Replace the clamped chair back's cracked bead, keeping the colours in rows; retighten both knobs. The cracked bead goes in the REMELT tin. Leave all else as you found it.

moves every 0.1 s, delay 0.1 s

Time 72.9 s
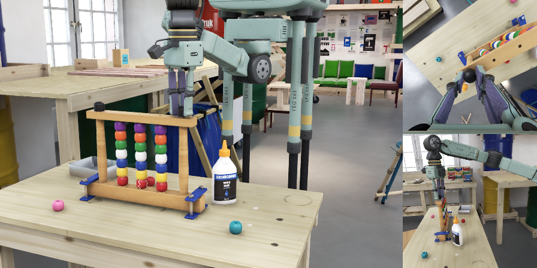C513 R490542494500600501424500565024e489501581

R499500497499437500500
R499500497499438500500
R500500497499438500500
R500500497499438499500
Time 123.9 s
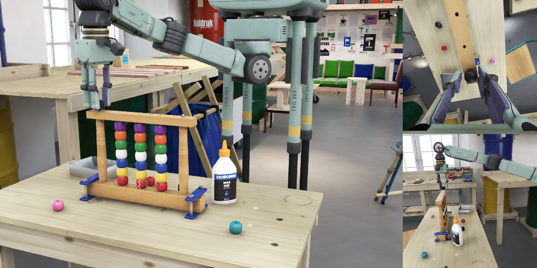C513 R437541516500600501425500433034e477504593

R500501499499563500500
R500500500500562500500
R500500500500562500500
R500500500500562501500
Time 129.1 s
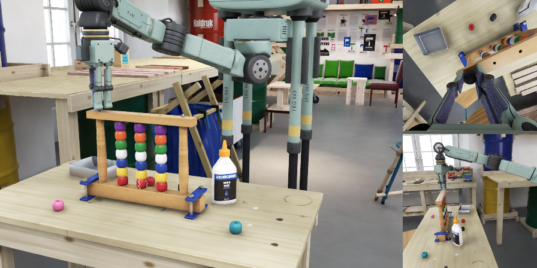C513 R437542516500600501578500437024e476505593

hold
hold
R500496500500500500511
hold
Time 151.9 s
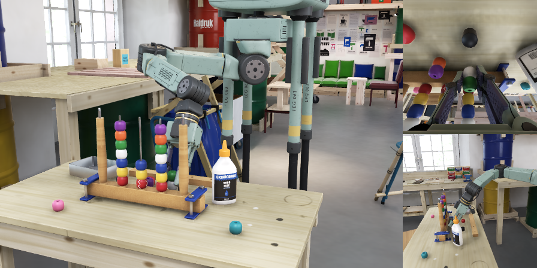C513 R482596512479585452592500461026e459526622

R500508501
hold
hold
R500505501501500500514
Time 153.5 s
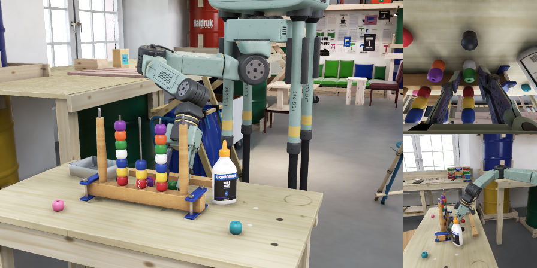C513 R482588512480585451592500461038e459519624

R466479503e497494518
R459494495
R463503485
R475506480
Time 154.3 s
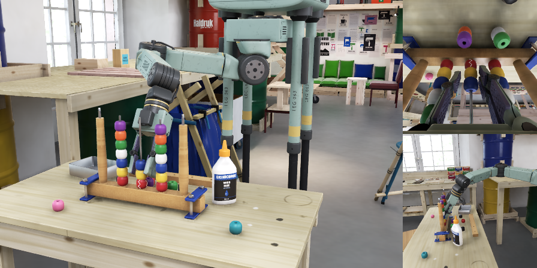C513 R463582505480585452592500461038e459521623

R500500500500500501462
R500500500
hold
hold
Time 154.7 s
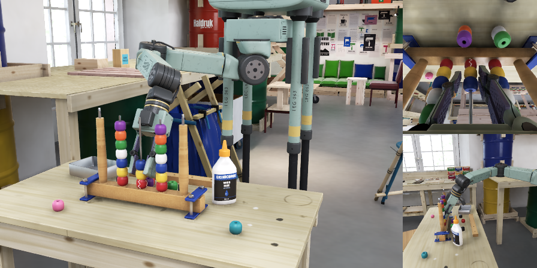C513 R463582505479585452592501461030e459520623

hold
hold
hold
hold
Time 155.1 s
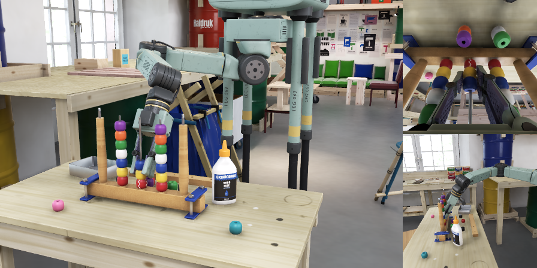C513 R463582505479585452592501461026e459520623

hold
hold
R500489500
R500477500
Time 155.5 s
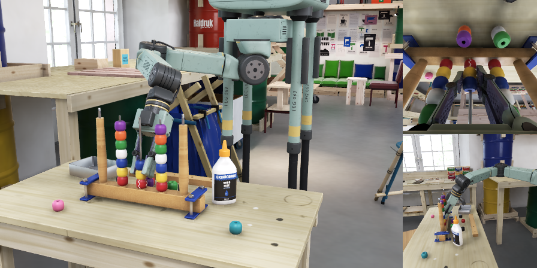C513 R464582505479585452592501461026e459520623

R500465500
R500459500
R500455500
R500456500
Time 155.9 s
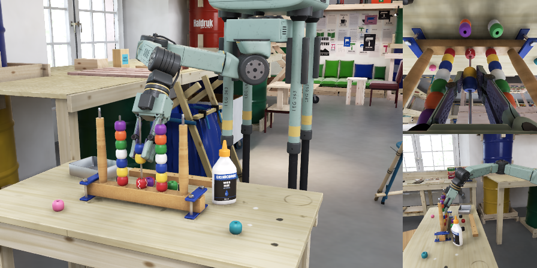C513 R464565505479585452592501461026e460512624

R500457500
R500456500
R500458500
R499465501
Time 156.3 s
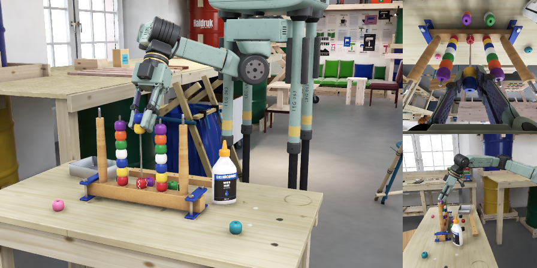C513 R464549505479585452592501461026e463504624

R498485512
R495505525
R493524535
R491535539
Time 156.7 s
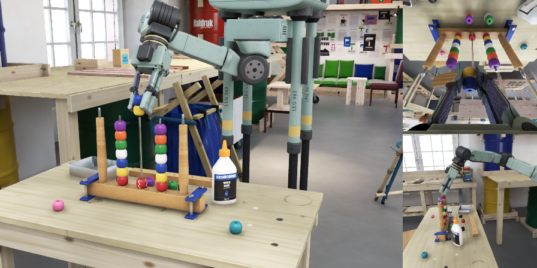C513 R462545512479585452592501461026e461503633

R485543534e489526536
R479547524500500499500e491529527
R475553514
R477554506
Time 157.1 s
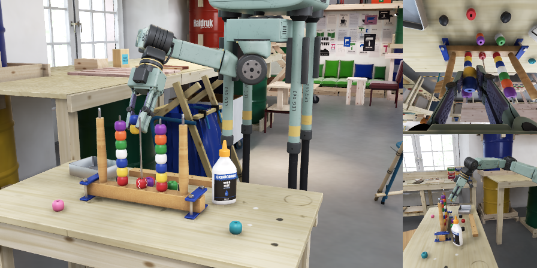C513 R455563525480585451592500461026e458514645

R485557502
R493557501
R498554500
R500546500
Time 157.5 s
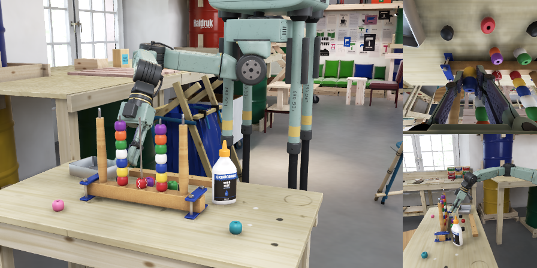C513 R450587526480585452592500461026e456526645

R500533500
R500520501
R500509501
R501505500
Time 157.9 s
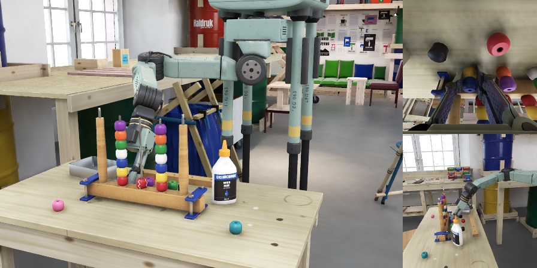C513 R450598526480585451592500461026e456531645

hold
hold
R500505500501500500514
hold
hold
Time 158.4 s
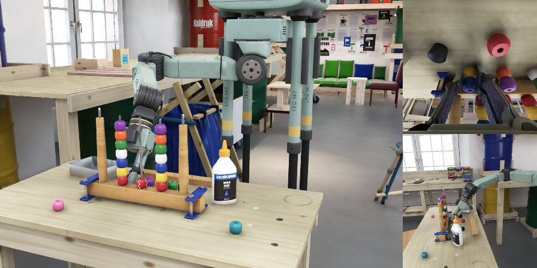C513 R450598526480585451592500461028e456531645

R501505500
hold
hold
hold
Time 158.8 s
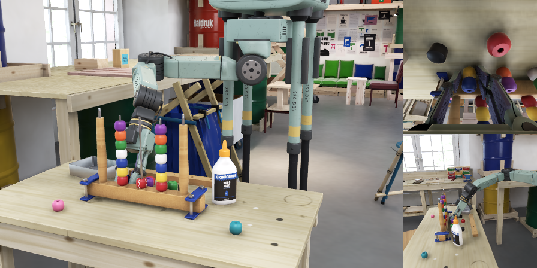C513 R450599526480585451592500461039e456531644

hold
R500492501
R501478501501501500497e500491502
R502458498
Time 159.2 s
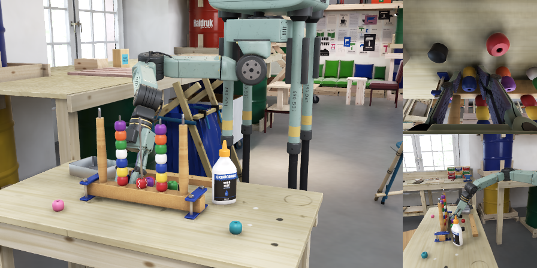C513 R450595526480585452592500461039e456529645

R507452496
R522471486
R536497474
R538513464
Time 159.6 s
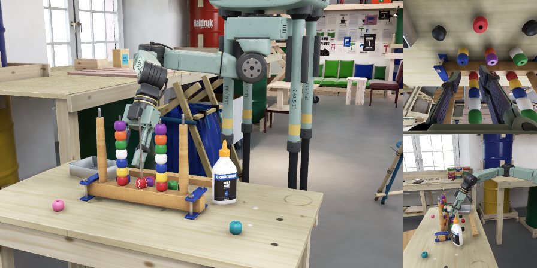C513 R458583520480585452592500461038e456522638

R526516462
R510512466
R498507476
R495503488
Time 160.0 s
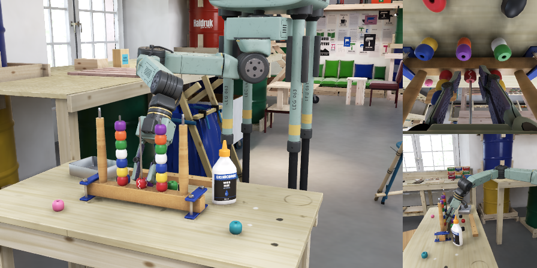C513 R464588506479585452592500460038e458525624

hold
R498502498499500501462
hold
hold
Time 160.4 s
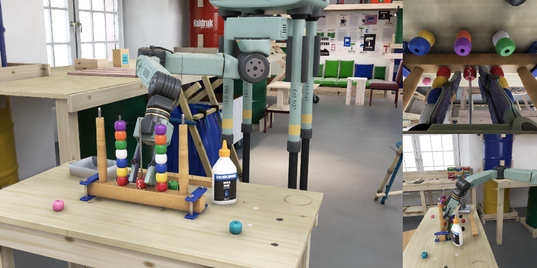C513 R464588505479585451592500461033e458525623

hold
hold
hold
hold
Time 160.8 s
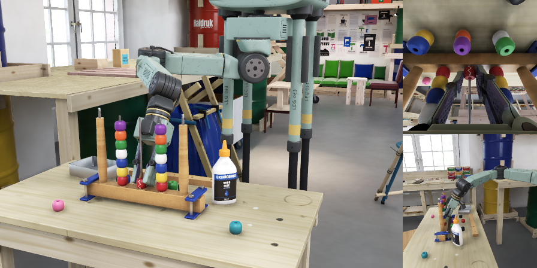C513 R464588505479585451592500461026e458525623

hold
hold
hold
R499489501
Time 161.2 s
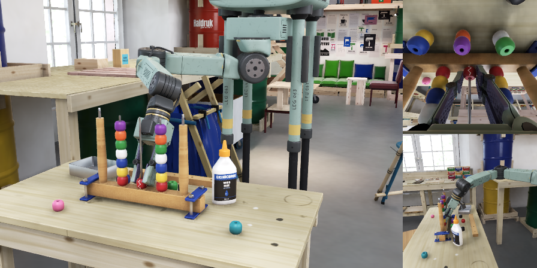C513 R464588505479585451592500461026e458525623

R499474501
R499459500
R499453500
R499451500
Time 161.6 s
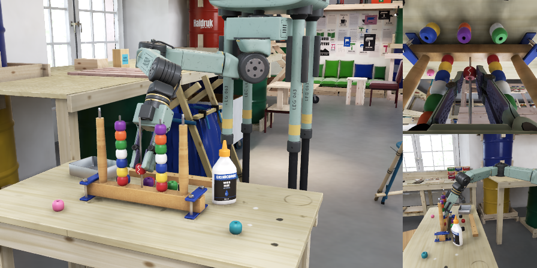C513 R464574505479585451592500461026e459517624

R500450500
R500448499
R500450500
R500455500
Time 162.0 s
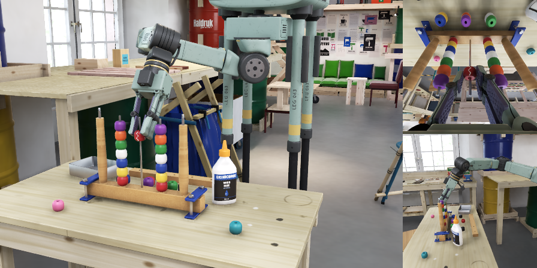C513 R463553505479585451592500461026e461507624

R499460501
R494477511500502500500
R488499524500504500500
R482516536500506500500
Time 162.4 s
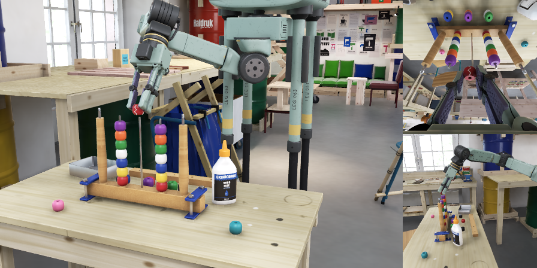C513 R461543510477585452591501458026e462502628

R479525543500507500500e491512541
R478529547500508500500
R477530547501508499500
R476529544501508499500
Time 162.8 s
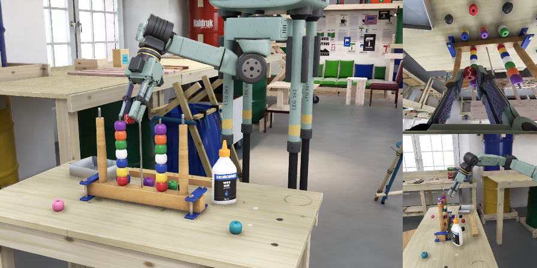C513 R453554529473585454586500449026e459507646

R473531544501508500500
R471531540500508500500
R468532537500508500500
R466533534501508500500
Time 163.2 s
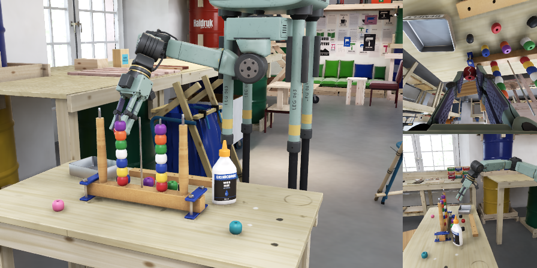C513 R440567546468585458579500439026e460513662

R465533531501508500500
R463534529500508500500
R465532526500507500500
R474527519500505500500e501519511
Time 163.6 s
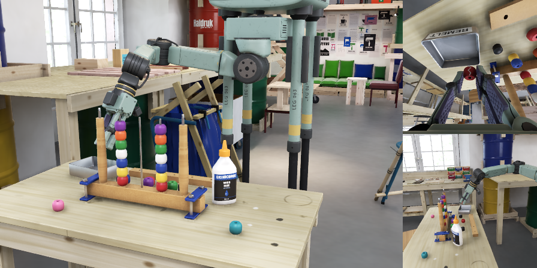C513 R426581559464585462572500431026e461520671

R485521511500503501500
R493513506
R499504502
hold
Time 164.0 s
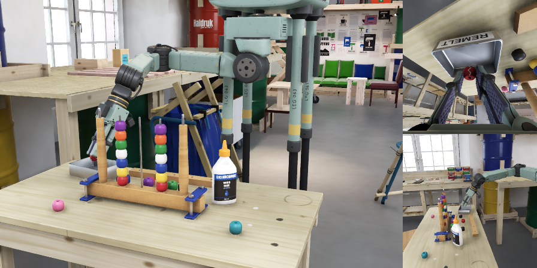C513 R422587562462585463570501429026e461525673

hold
hold
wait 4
R500513500
R500526500
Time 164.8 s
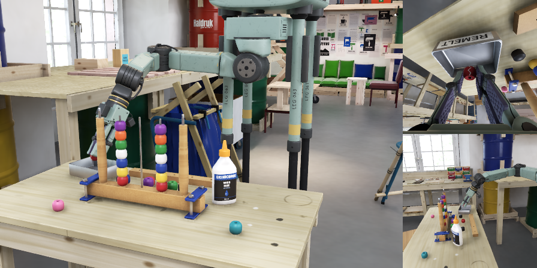C513 R422587562462585463570501429026e461525673

R500529500e499518498
R500522500e498516499
R500512500
hold
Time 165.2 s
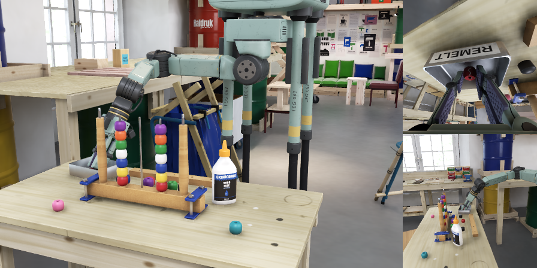C513 R422597562462585463570501429026e461531672

hold
hold
R501501500500500500514
hold
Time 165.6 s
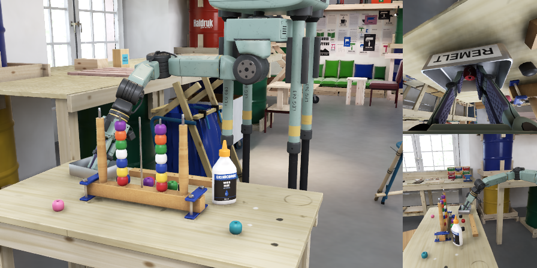C513 R422598562462585463570501429027e461531672

hold
hold
hold
hold
R500488500
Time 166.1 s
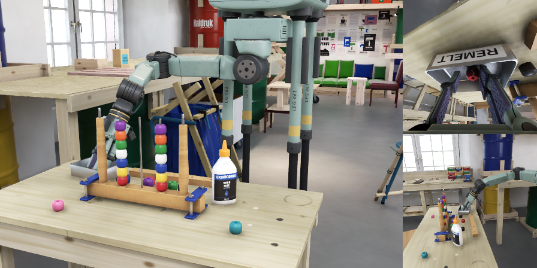C513 R422598562462585463570501429040e461531672

R501474499
R507463495500496500500
R517463490500492500500
R533477481500488500500
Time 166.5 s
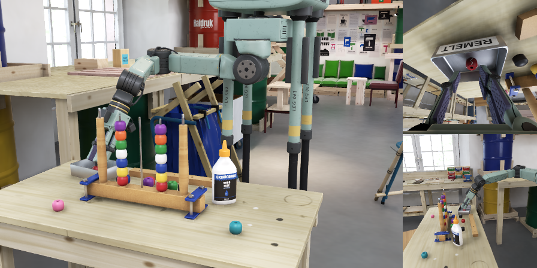C513 R424587560463585462573501431040e461524673

R547497474500487499500
R555508469500487499500e494504480
R554509470500488500500e493508477
R555509470500487500500
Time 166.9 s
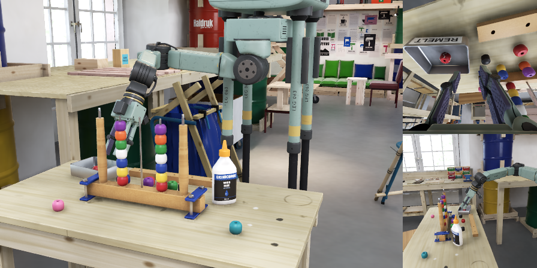C513 R443585549471585456584500445040e459524665

R551508472500488500500
R541509478500490500500
R528507485500493500500
R515505492
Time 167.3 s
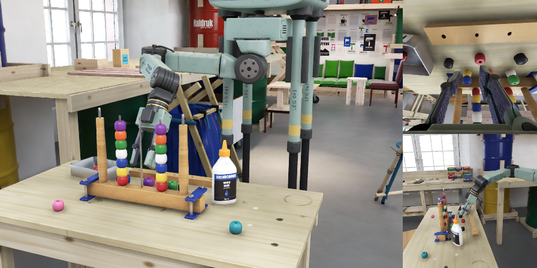C513 R463588538478585452592501460040e457525655

R505502498500499499500
R500500500
hold
R500502500
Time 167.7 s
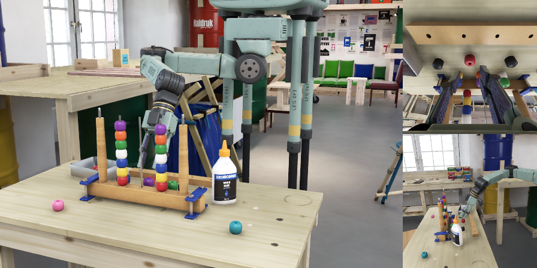C513 R465589537479585452592500461040e457526654

R500512500
R499522501
R499523500
R500518500
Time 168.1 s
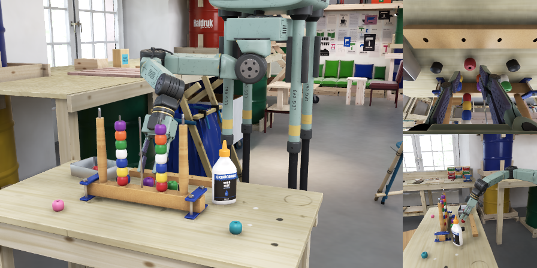C513 R465595538479585452592500461040e456530654

R500510500
hold
hold
R500500500500500500460
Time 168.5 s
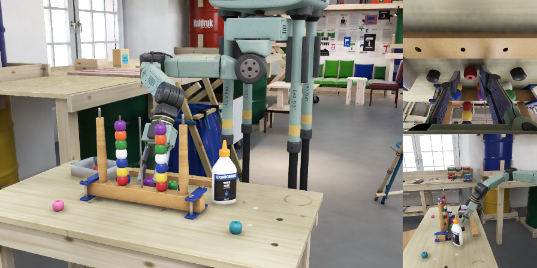C513 R464598537479585452592500461040e456531654

hold
hold
hold
hold
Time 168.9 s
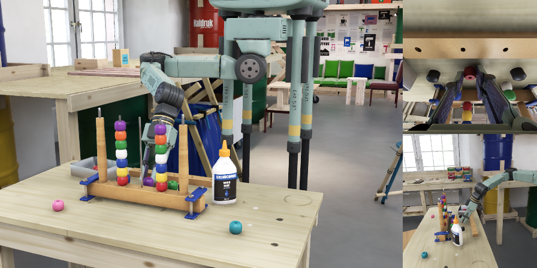C513 R464598538479585452592500461025e456531654

hold
hold
hold
hold
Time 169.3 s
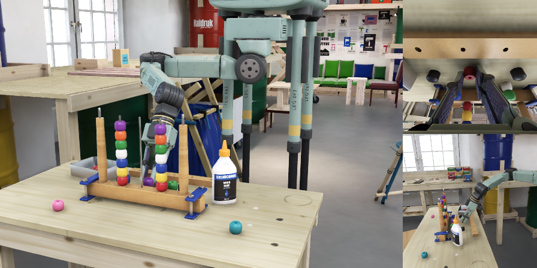C513 R464598538479585452592500461024e456531654

hold
R500489500
R500475500e501487501
R500458499e501480503
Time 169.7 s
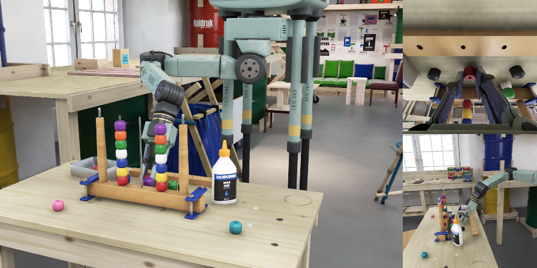C513 R464594537479585451592500461024e457528654

R501448498
R504443492
R507445486
R506447478
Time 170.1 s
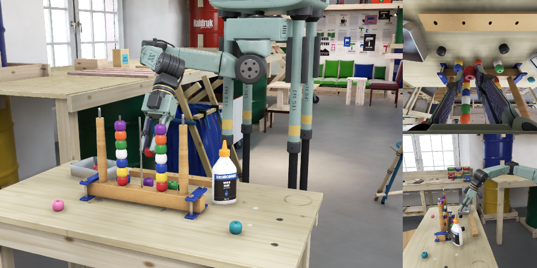C513 R466571534479585452592500461024e458516652

R504450472
R500454464
R496460458
R494463455
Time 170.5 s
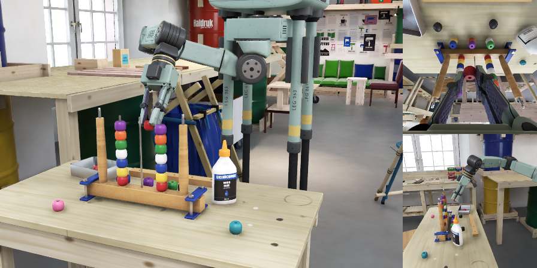C513 R466552520480585452592500461024e460507638

R494466456
R495477465
R496489477
R497498490
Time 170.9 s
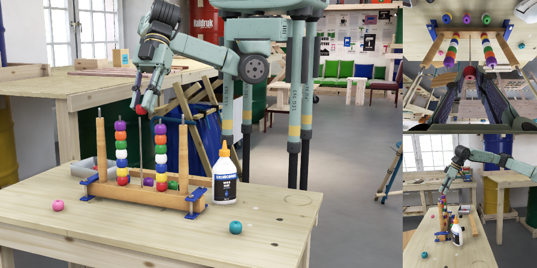C513 R464542506480585452592500461024e463503623

R498500497
hold
hold
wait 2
R500503500
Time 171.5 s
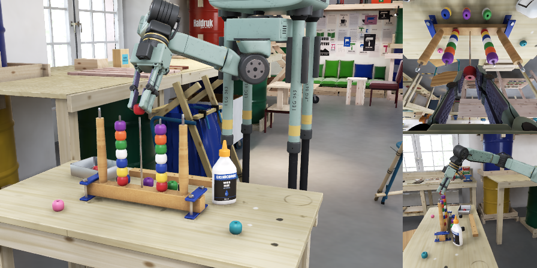C513 R463542505479585452592500461024e463503623

R500506500
R500508500
R500507500
R501504500
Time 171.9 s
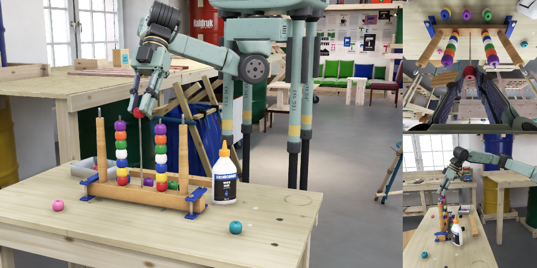C513 R463544505479585452592500461024e462504623

hold
R500500500
hold
R500502500
R500511500
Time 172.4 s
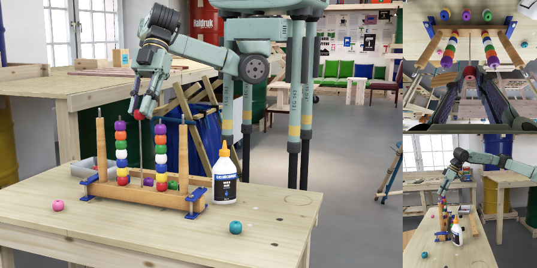C513 R464545505479585452592500461024e462505623

R500522500
R499534500
R500542501
R500544500e495522500
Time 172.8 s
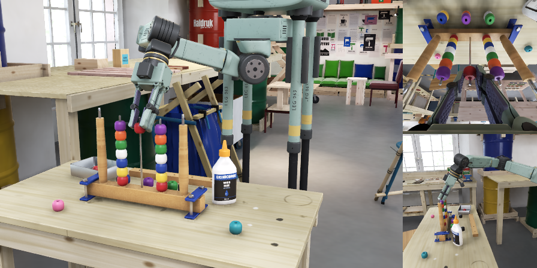C513 R463558505479585452592500461024e461510624

R501545500e495524500
R500544500e496523499
R500543501e497521498
R500541501e497521500
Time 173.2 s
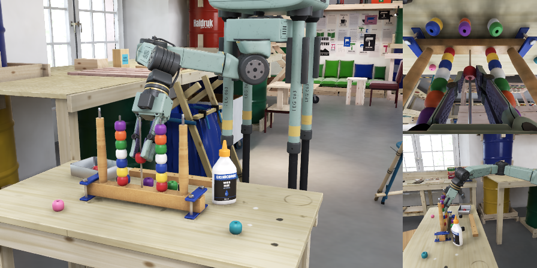C513 R463576505479585452592500461024e459520623

R500536501
R500526500
R500516500
R500507500
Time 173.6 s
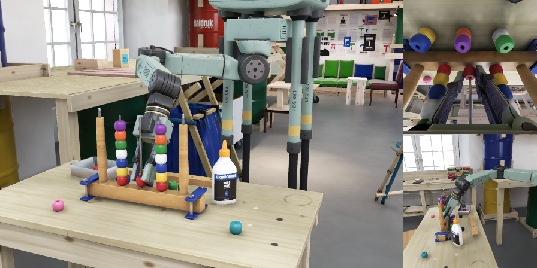C513 R463588505479585452592500461024e458526623

hold
hold
R500501501500500500514
hold
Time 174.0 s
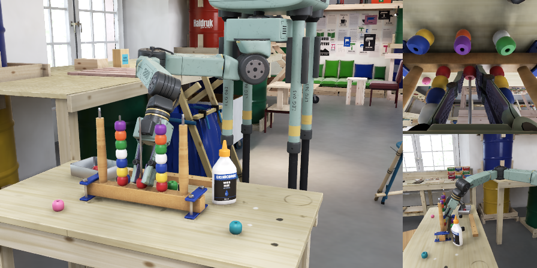C513 R463588505479585451592500461026e458526623

hold
hold
R501501499
hold
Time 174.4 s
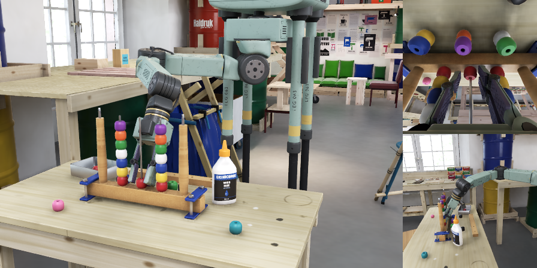C513 R463588505479585451592500461038e458526623

hold
hold
R504498509
R505496519
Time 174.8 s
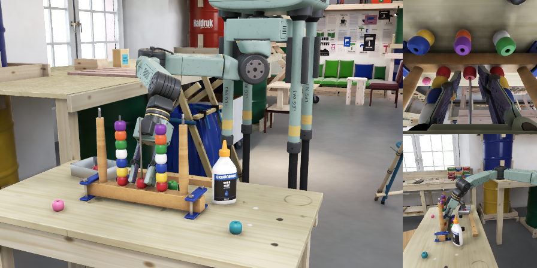C513 R464588506480585451592500461038e458526624

R497492529
R486489534500500500503
R472490533
R464492527
